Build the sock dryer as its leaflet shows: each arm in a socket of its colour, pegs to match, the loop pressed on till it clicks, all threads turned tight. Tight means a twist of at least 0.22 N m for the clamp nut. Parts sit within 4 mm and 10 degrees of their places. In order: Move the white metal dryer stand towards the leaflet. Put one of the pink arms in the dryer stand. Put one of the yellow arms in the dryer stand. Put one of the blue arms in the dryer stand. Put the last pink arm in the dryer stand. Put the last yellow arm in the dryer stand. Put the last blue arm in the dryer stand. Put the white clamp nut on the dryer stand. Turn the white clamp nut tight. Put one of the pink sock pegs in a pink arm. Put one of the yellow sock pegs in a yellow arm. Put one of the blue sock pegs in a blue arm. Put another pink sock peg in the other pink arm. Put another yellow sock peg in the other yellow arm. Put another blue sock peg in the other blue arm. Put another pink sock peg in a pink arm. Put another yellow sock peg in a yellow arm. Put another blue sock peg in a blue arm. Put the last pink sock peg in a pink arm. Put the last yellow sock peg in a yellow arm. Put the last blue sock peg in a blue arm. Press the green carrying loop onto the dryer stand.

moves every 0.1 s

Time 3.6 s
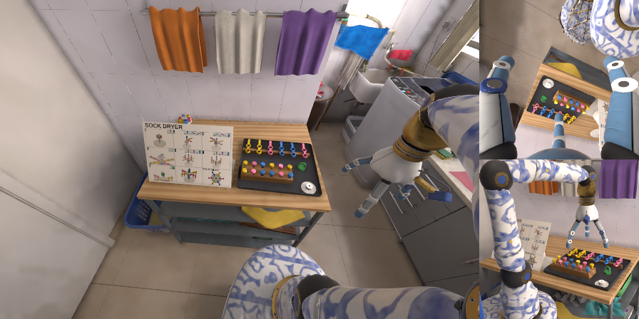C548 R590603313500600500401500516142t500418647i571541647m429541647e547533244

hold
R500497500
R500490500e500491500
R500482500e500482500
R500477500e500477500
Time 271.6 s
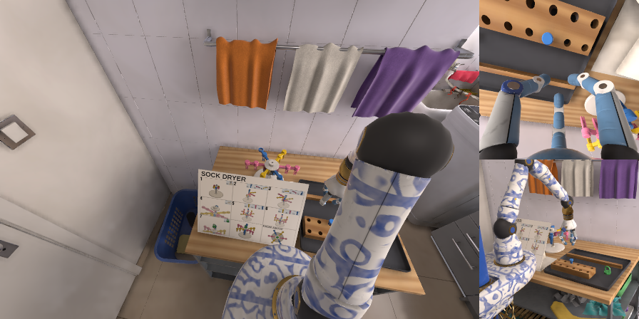C548 R596665338501600503409500542034t500475647i522512647m479512646e559543293

R520525459497490500500
R512523475498494500500
R505519488
R501512497499499499500
R500506499
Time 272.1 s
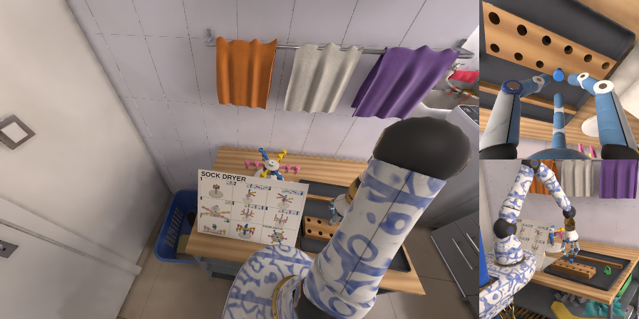C548 R602676326501600500406500533034t500475647i522512647m479512646e566546295

hold
hold
hold
R501504500
R501509501
R500515501500501501500
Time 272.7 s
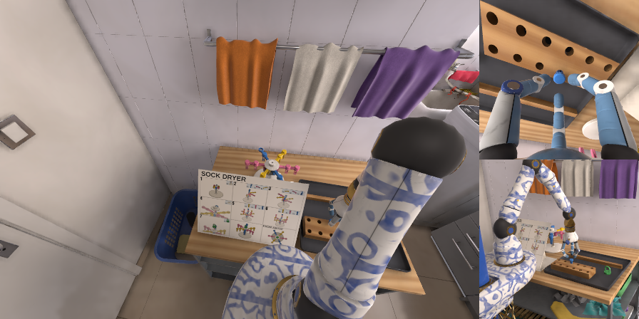C548 R602678326501600500406501533034t500475647i522512647m479512646e567547296

R500517501t500504500i497498500m502499500
R500514500t500506500i495497500m507496500
R500509500t500506500m504498500
Rt500506500i495497500m504498500
Rt500503500i497498500m502499500
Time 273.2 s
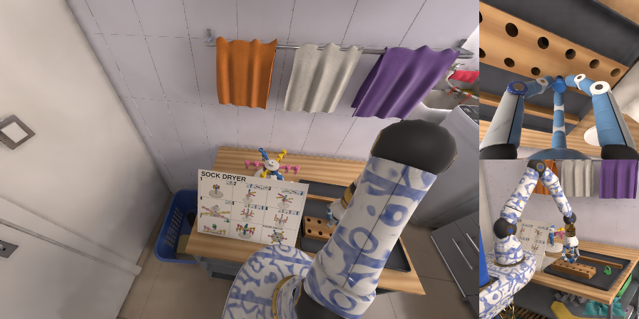C548 R602684326500600500406500534022t500482647i517510647m483509647e570551300

Rt500504498i494497497m506497498
Rt500508496i489494494m511494495
R500497500t500511494i486492492m514492492
R500491500t500510495i487493493
R500482500t500506497i492495496m509495496
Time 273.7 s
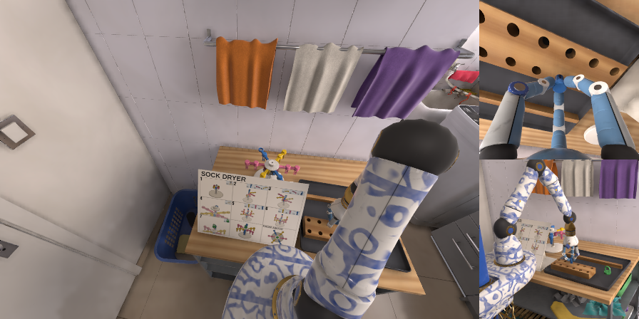C548 R602683326500600500406500534019t500484646i515509646m485508646e569549298

R500476500
R500471500
R500470500t500507497i490495495m510495495
R500477500t500509496i488494494m512494494
R501486500i487493493m513493493
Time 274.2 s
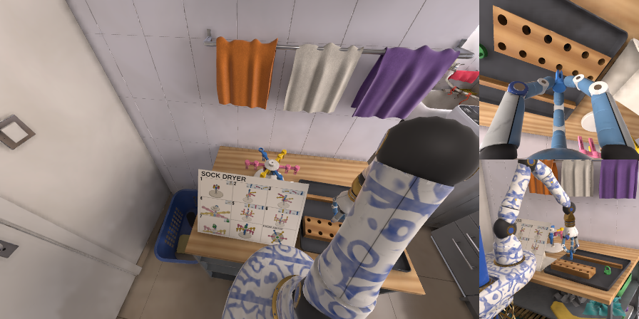C548 R602669326500600500406500534019t500483646i516509646m485509646e564543290

R500493500t500508496i489495494m511494494
Rt500506497i491496496m509495496
R500500500
hold
R500499501
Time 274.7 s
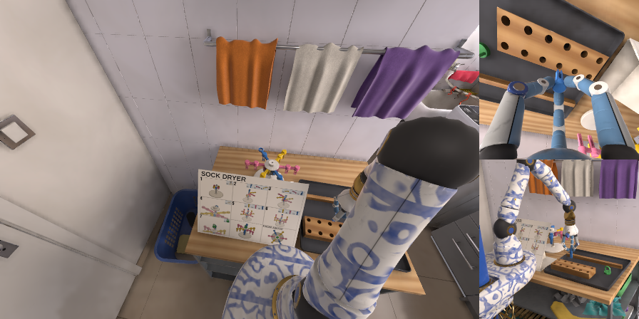C548 R602667326500600500406500534019t500483646i516509646m484508646e563542289

R497492504
R494484511
R486477527501499500500
R477473542502499501500
R469475552502499501500
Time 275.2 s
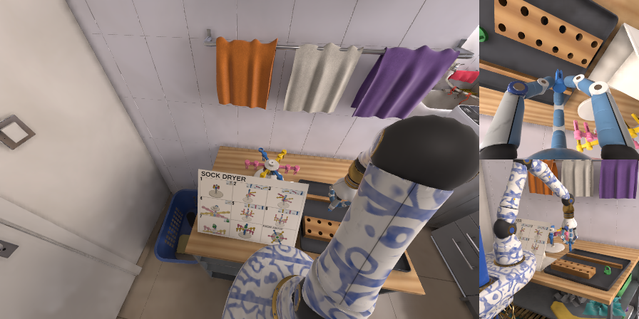C548 R596658337500600501406500533019t500483646i516509646m484508646e558541288

R466478555502499501500t500508497i489494495m511494494e483504514
R463482556503499501500t500509496i488493494m513493493
R462484556503499501500
R461485555503499501500i487493493
R459487555503499501500
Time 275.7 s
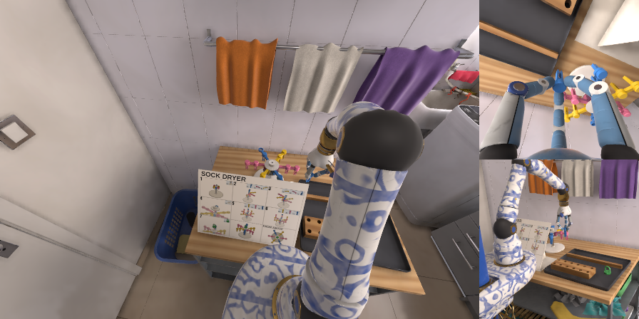C548 R576649366499600505405498531019t500483646i516509646m485508646e550545297

R458489554504499500500
R457490554504499500500
R456492553504499501500
R454494552
R453497551503499501500
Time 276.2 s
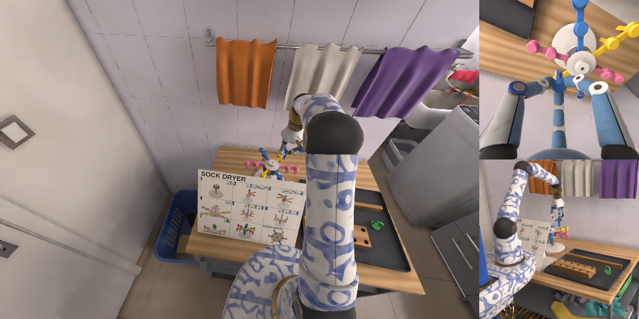C548 R553644394498600509405496530019t500483646i515508646m485508646e543555311

R453501549504499501500
R457506544504499501500
R464511535
R477514523503500501500
R489515512
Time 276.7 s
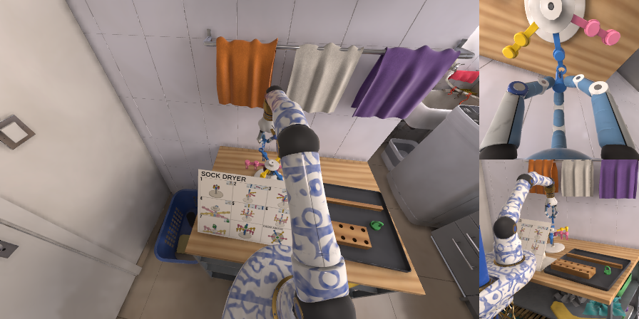C549 R532648414498599513404494528019t500483646i516508646m485508646e536573325

R497510504
R500506501t500507497i489495495m511494494
Rt500506497i491496496m509495495
hold
hold
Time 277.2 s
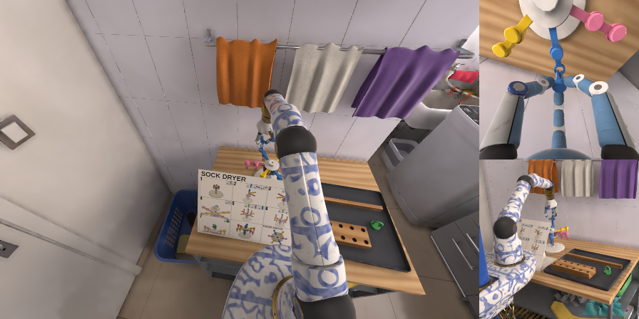C548 R531651415497599514404493528019t500483646i516509646m485508646e535574326

R499501500500500499500t500506498
R499502500
R499503500499500499500
R500503500
R500504500
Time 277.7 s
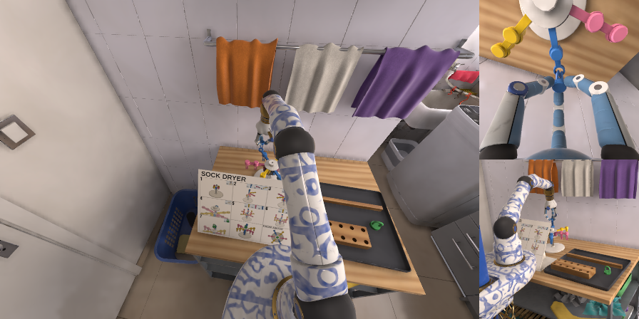C548 R531652415498599513404494528019t500483646i516509646m484508646e535575326

R501505499
hold
hold
hold
R499506501
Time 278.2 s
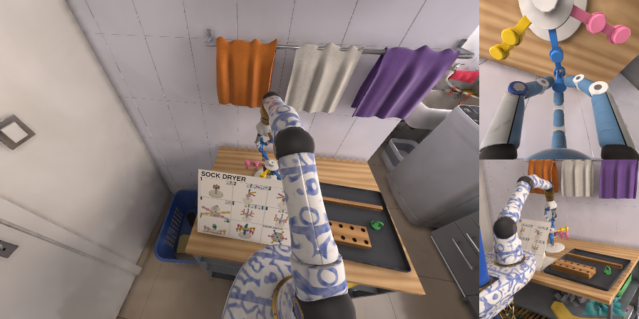C548 R531653415498599513404495528019t500483646i516509646m484508646e535575326

R499513502
R499520503499500499500
R499523504
R499519503e495513506
R500512502t500505498i494497497m507497497
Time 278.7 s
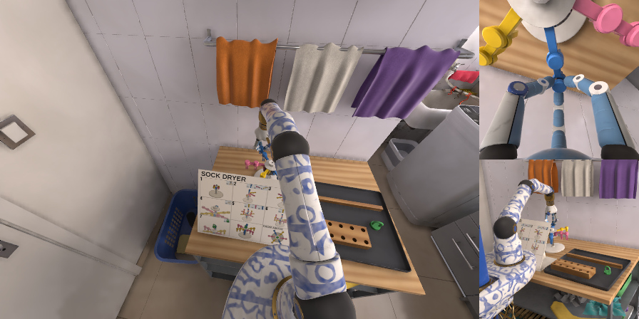C549 R531663416499599512404496528019t500483646i516509646m484508646e534581329

R500506501t500502499i498499499m502499499
Rt500499500i501500500m499500500
Rt500498500i501501500m499500500
Rt500498500i501501500m498501500
Rt500498500i502501500m498501500
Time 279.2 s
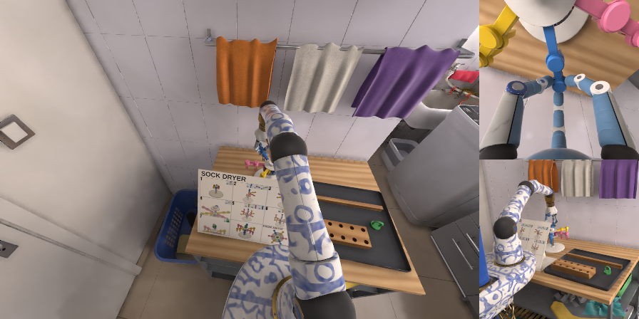C548 R531664417499599513404496528023t500481647i517510646m483509646e533582330

Rt500495500i504502500m496502500
Ri503502500m497502500
Rm498502500
Ri501501500
hold
hold
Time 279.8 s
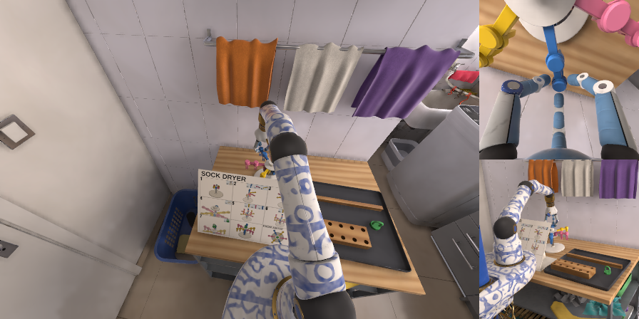C548 R531664417499599513404496528032t500476647i521512646m479512646e533582330

R501490499
R504480496500501500500
R518473486499503500500
R535473475498506500500t500497500i503502500m497502500
R548480465498508501500t500493500i506504500m493504500
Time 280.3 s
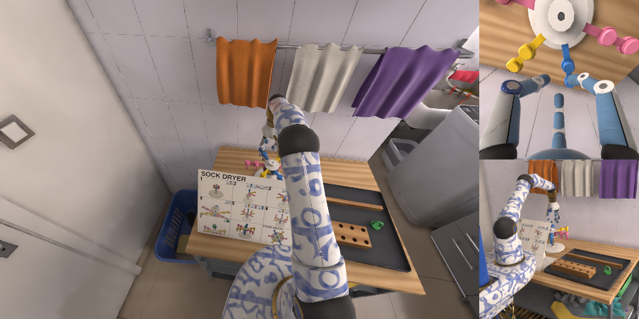C548 R541653410500599512406496534035t500474647i522513646m478512646e536572325

R554491460498509501500
R556500459498509501500
R556504459497509501500
R556507459497509501500
R556509459497509500500e518486486
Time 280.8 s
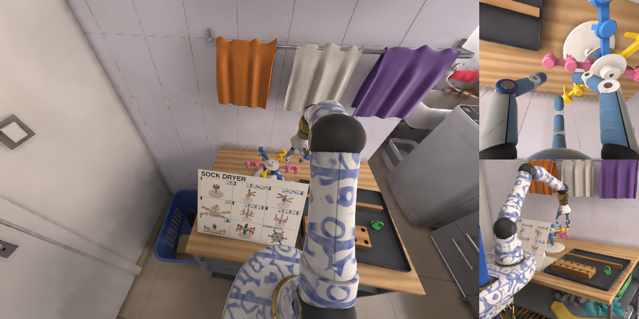C548 R570654388499600509413495549047t500469647i527516646m472516646e548557313

R556510459498509500500e517490488
R555511460498510500500e520493490
R556513459497510500500e523496492
R555514460497509500500e524499494
R555515460498509500500e524502495
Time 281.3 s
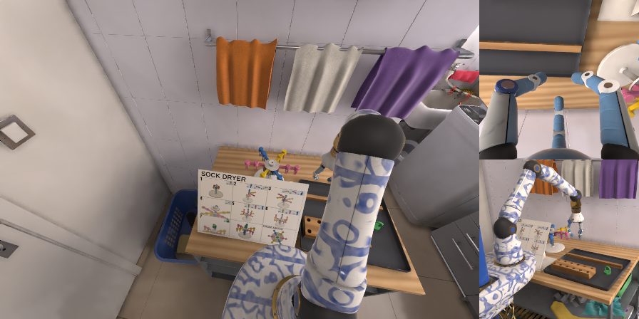C548 R600661367499600505423496563047t500469647i527516646m472516646e559553308

R555515460498509500500
R554516460498509500500
R554517461498509500500
R554518461498509500500
R554519461498509500500
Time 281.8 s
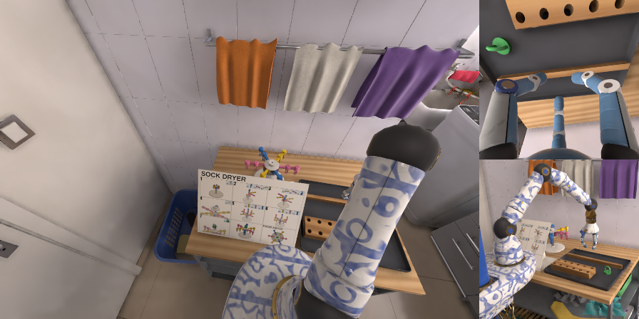C548 R628670346499600502434498575047t500469647i527516646m472516646e575557306

R554520461498509499500
R553521461498509499500
R547520465499508499500e530520498
R539519471499506499500
R527517481499504499500
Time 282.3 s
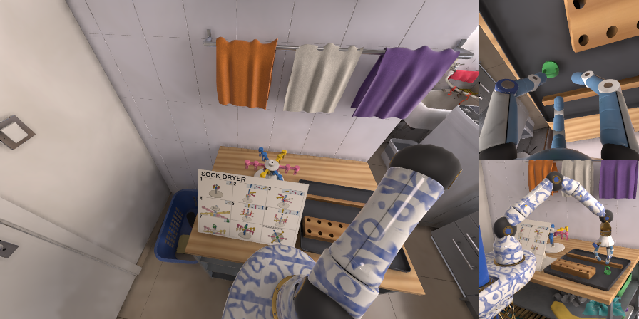C548 R653681328499600499445500583047t500469647i527516646m472516646e592568304

R515513489500503499500
R506508496
R501504499
hold
hold
hold
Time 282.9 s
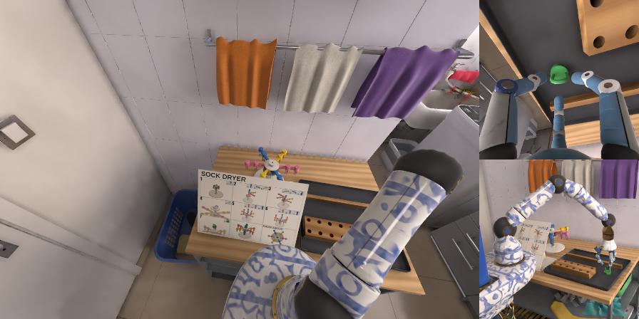C548 R655684326500600500446500584047t500469647i527516646m472516646e595571304

hold
hold
R500504501
R500509501
R501516501
R501519501
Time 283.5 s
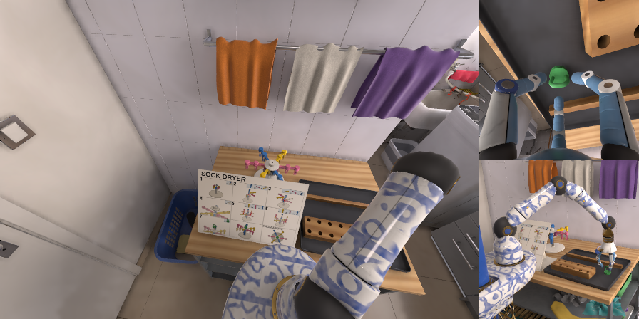C548 R655689327500600500446500584047t500469647i527516646m472516646e596573304

R500521500
R500519500
R500514500
R500508500500499500500
hold
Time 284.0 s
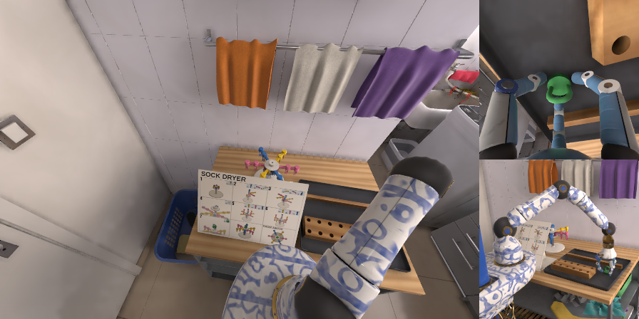C548 R655697327500600499446500584047t500469647i527516646m472516646e599578306

R500501500
Rt500503500i498499500m502499500
Rt500505500i496498500m507497500
Rm508495500
Rt500505500i496497500m504498500
Rt500505500i496497500m504498500
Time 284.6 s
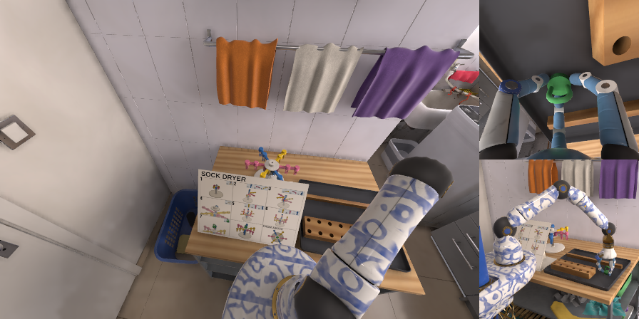C548 R656697327500600499446501584037t500474647i524514647m478513646e599578306

Rt500501500i500499500m501500500
Rt500508497i490494496m511494496
Rt500516493i480488490m520488489
R500500500t500521490i474485485m526484484
R500495500
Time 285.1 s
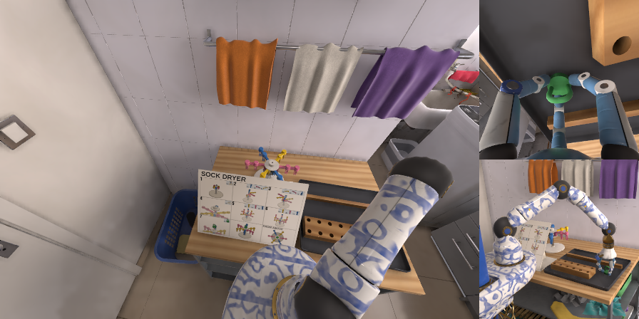C548 R655697327500600499446500584032t500476646i522513646m481511645e599578306

R500488500m524486486
R499477500
R499470500
R500473500
R501481499
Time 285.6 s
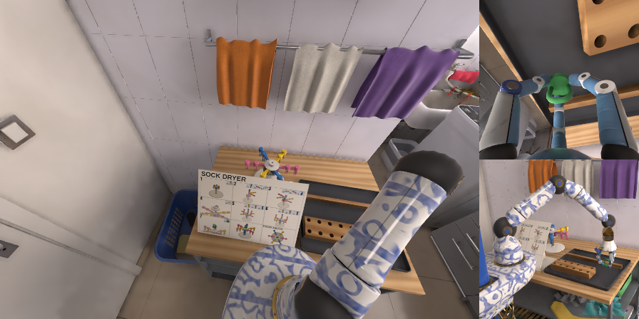C548 R655685327500600500446500584032t500476646i522513646m481511645e596572304

R501490499
hold
hold
hold
R492497505
R481493511
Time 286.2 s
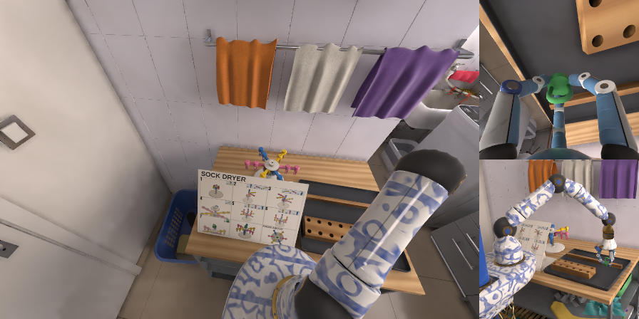C548 R654683328500600500446500584032t500476646i522513646m481511645e594570303

R466487519500499500500e473484509
R453483526499498500500
R445481531499497500500
R442480532499497501500
R441480532499498501500
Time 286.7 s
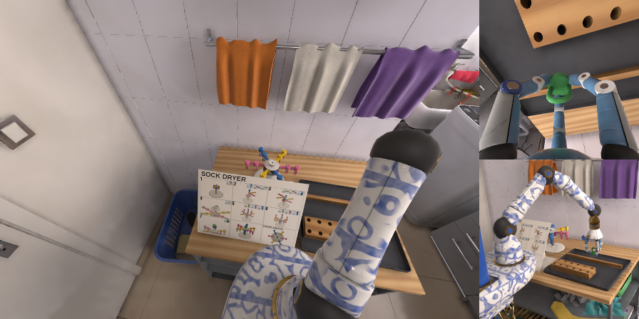C548 R630674341501600499443501582032t500476646i522513646m481511645e577559307

R441480532499498501500
R441481533500497501500
R442482533500497501500e464491502
R442482533499497501500
R441482533
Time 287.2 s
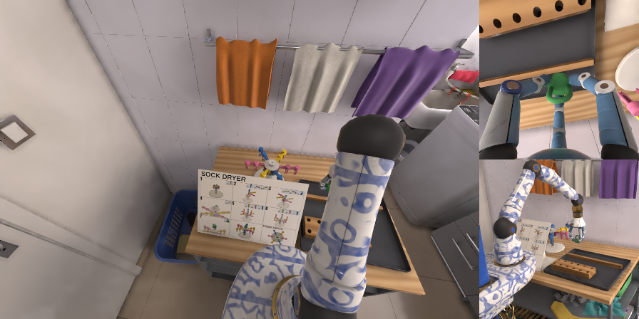C548 R599664358500600498439502579032t500476646i522513646m481511645e558553308

R441483532499498500500
R441483533500497500500
R441484533500497501500
R441486533500497501500
R441488533499497501500
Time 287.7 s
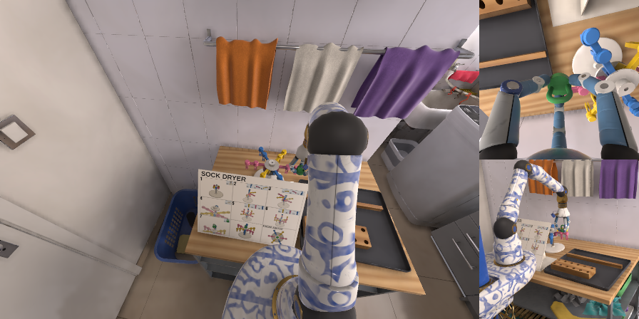C548 R568655375501600498436502577032t500476646i522513646m481511645e543553309

R442490533e474513513
R447495530500498500500
R455502525500498500500
R471508516
R486512509501499501500t500520490i475485485m523486486
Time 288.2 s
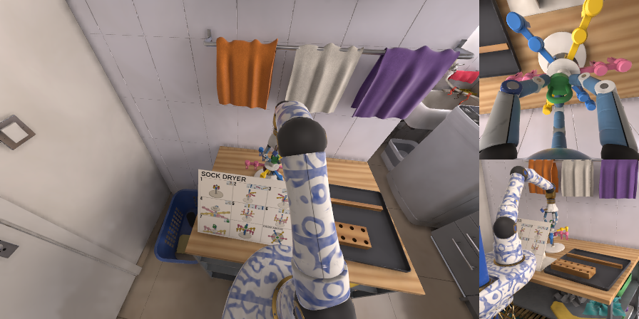C549 R543655389501600496433504574032t500476646i522513646m481511645e533561316

R495510503
R499505501
hold
hold
hold
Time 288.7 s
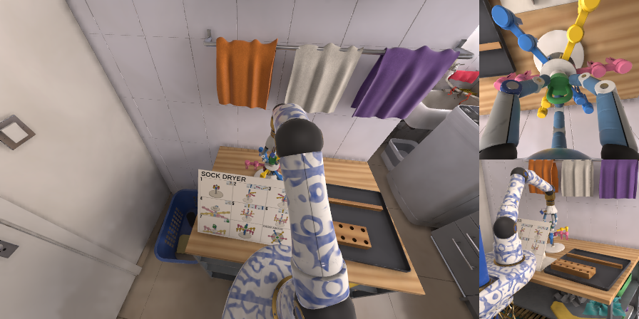C548 R542658390500600497433502574032t500476646i522513646m481511645e532562317

R501501496508500500500
R503501492514500500500
R502501492512500500500
R501503498
R500503504
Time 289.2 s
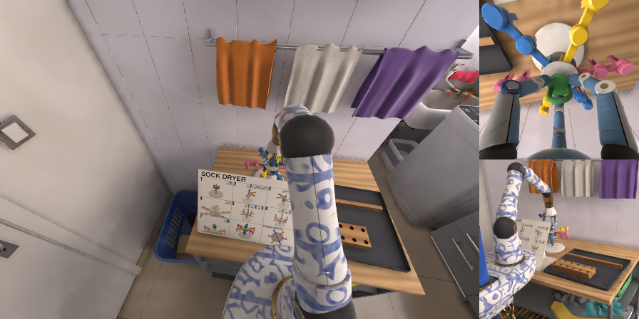C548 R542659388500599511433492574032t500476646i522513646m481511645e533556310

R501501506
R501500504495500500500
R501501503490500501500
R501502502491500501500
R500501500494500500500
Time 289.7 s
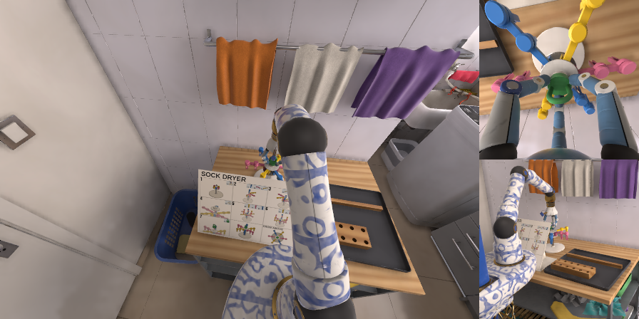C549 R542659389499600501433499574032t500476646i522513646m481511645e533561315

R500500499
hold
hold
hold
R500502500
R500504500
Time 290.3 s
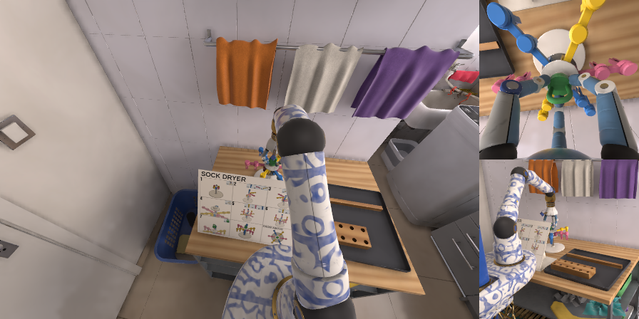C548 R542660389500600499433500574032t500476646i522513646m481511645e533562317

R500506500
R501507500
R501509500
R500511500
R500512500i476484486m522486487
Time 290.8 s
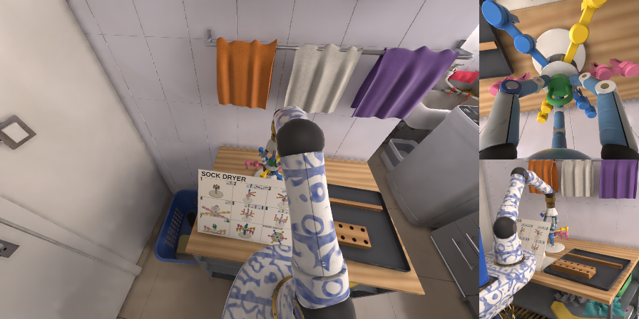C548 R542662390500600500433500574032t500476645i522513645m481511645e533563318

Ri475485486m524486486
R501509500
R501506500
R500502499
R500498499
R501496500
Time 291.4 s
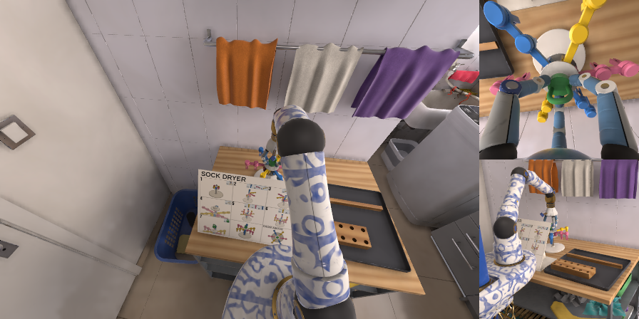C549 R542661389500600499433500574032t500476645i522514645m481512645e533562317

R501496500
hold
R500496499
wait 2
R501498500
R501499500
R500500499
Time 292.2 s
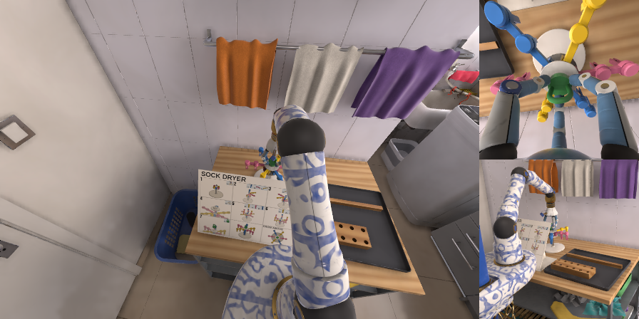C548 R542661389500600499433500574032t500476645i522514646m481511645e533562317

R500501499t500515494i481488490m519489490
Rt500505498i493496497m507496497
Rt500499500i501500500m499500500
Rt500499500i501501500m499500500
Rt500498500i501501500m499501500
Rt500498500i501501500m499501500
Rt500497500i503501500m498501500
Rt500498500m498501500
Ri501500500
Rt500498500m496502500
Ri501500500
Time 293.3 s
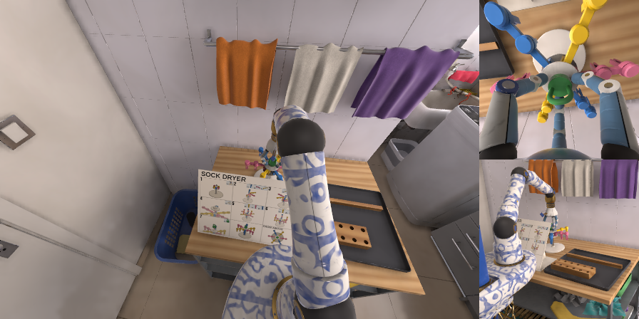C548 R542661389500600499433500574042t500471646i526516646m476514646e533562317

Rt500498501m496501501
Rt500498501i501500501
hold
hold
R500494500t500497500i502501500m498502500
R501487500t500492500i507504500m493505500
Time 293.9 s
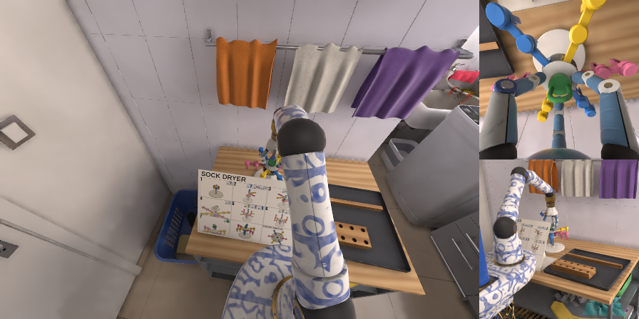C549 R542660389500600499433500574050t500467647i528516647m472516647e533562316

R501477500t500489500i510505500m491506500
R500468500
R500462500
R500461499e499492491
R500465499
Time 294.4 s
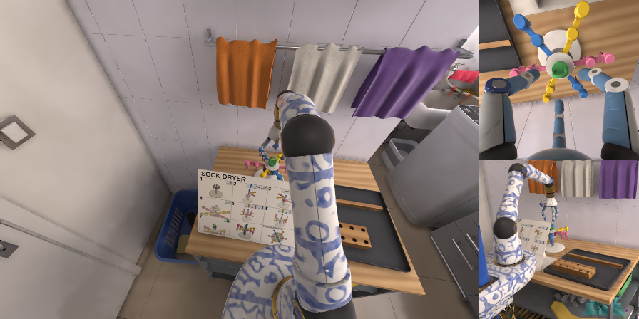C548 R542642389500600500433500574069t500457647i537521647m463521647e534557312

R499471500
R501479500
R501486500
R500493500
R500497500
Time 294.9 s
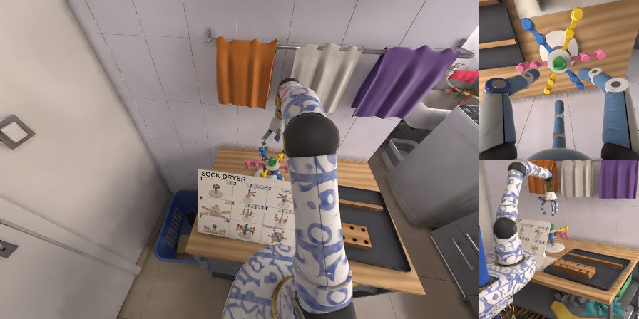C548 R542633389500600499433500574070t500457647i537521647m463522647e534555310

hold
hold
R500500500
hold
hold
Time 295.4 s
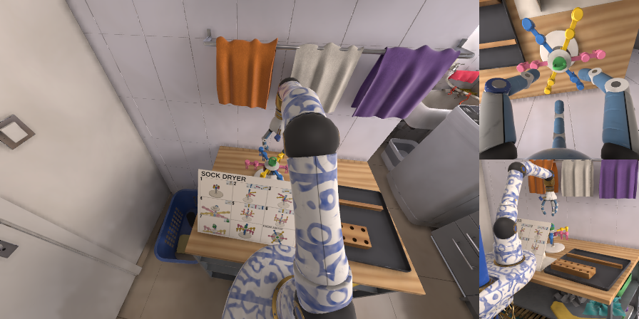C548 R542633389500600499433500574070t500457647i537521647m463522647e534555310

hold
hold
hold
hold
hold
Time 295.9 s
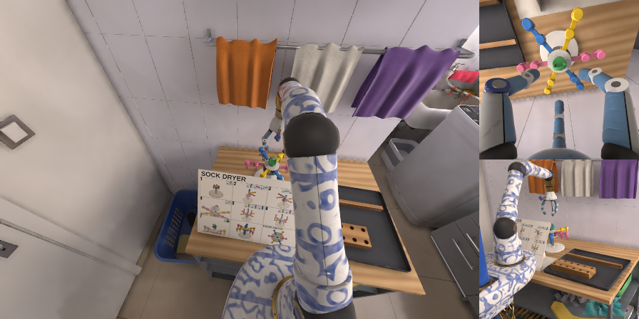C548 R542633389500600499433500574070t500457647i537521647m463522647e534555310

done
